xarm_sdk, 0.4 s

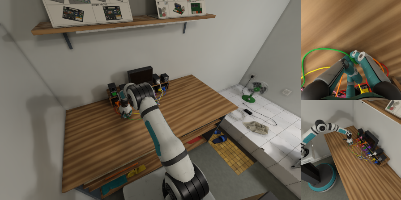R 714 74 17, 5 0 -100, 99 12 5, 28, tips 0 28 99, 9 -3 148, 12 14 149, -12 15 149, -9 -3 148. Base. Camera 19 154 835, 67 -30 -68, -41 -91 0
arm.set_servo_cartesian([714.3, 74.1, 16.6, 177.4, 0.1, 96.7])
arm.set_gripper_position(150)
arm.move_thumb(0.0, 28.0, 98.9)
arm.move_index(9.2, -3.1, 148.1)
arm.move_middle(11.9, 14.4, 148.8)
arm.move_ring(-11.9, 15.0, 148.5)
arm.move_little(-9.2, -3.1, 148.0)
base.move(0.0, 0.0, 0.0)

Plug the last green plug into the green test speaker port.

arm.set_servo_cartesian([714.1, 74.0, 15.5, 177.4, 0.1, 96.7])
arm.set_gripper_position(63)
arm.move_thumb(0.0, 27.8, 99.5)
arm.move_index(1.2, -0.1, 143.1)
arm.move_middle(3.9, 9.4, 144.8)
arm.move_ring(-3.1, 8.3, 143.3)
arm.move_little(-0.2, -0.2, 143.0)
base.move(0.0, -0.1, 0.0)
